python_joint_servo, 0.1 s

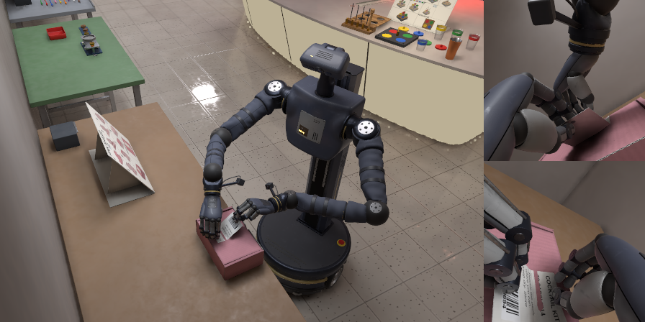R joints 68 13 -56 65 58 -52 -1, 717 21 896, 21 19 -96, 71 64 28, 6, tips 15 38 124, 21 58 125, 4 59 125, -12 59 122, -28 61 109. L joints 63 39 -87 109 -36 -51 102, 630 45 921, 80 -29 -53, -50 18 -85, 0, tips 14 -43 123, 23 -54 124, 5 -54 124, -10 -43 56, -22 -42 51. Torso joints 597. Base. Camera 1397 708 2045, -59 -50 -64, -66 75 3
right.servo_j([1.184, 0.220, -0.974, 1.135, 1.009, -0.902, -0.013])
right.gripper.move(0.006)
right.move_thumb(0.015, 0.038, 0.124)
right.move_index(0.021, 0.058, 0.125)
right.move_middle(0.004, 0.059, 0.125)
right.move_ring(-0.012, 0.059, 0.122)
right.move_little(-0.028, 0.061, 0.109)
left.servo_j([1.101, 0.687, -1.515, 1.904, -0.620, -0.898, 1.779])
left.gripper.move(0.000)
left.move_thumb(0.014, -0.043, 0.123)
left.move_index(0.023, -0.054, 0.124)
left.move_middle(0.005, -0.054, 0.124)
left.move_ring(-0.010, -0.043, 0.056)
left.move_little(-0.022, -0.042, 0.051)
torso.move(0.597)
base.move(0.000, 0.000, 0.000)

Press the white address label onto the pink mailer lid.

right.servo_j([1.174, 0.214, -0.978, 1.120, 1.008, -0.888, -0.022])
right.gripper.move(0.008)
right.move_thumb(0.014, 0.035, 0.125)
right.move_index(0.021, 0.059, 0.125)
left.servo_j([1.102, 0.688, -1.514, 1.903, -0.619, -0.895, 1.781])
left.move_thumb(0.014, -0.051, 0.120)
left.move_index(0.022, -0.049, 0.123)
left.move_middle(0.006, -0.049, 0.121)
left.move_ring(-0.010, -0.042, 0.056)
left.move_little(-0.021, -0.042, 0.051)
base.move(0.000, 0.000, 0.001)
